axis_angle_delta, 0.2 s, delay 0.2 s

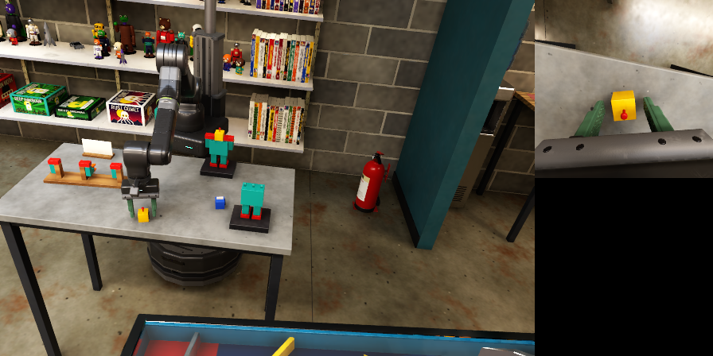R 707 174 27, 0 0 -100, 49 -87 0, 58. Base. Camera 1576 818 852, -81 -22 -54, -31 95 8

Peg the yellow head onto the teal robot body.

position: 0.0 0.0 0.0; rotation: -0.63 0.78 0.00 0.1; gripper: 2.1
base: 0.0 0.0 0.0
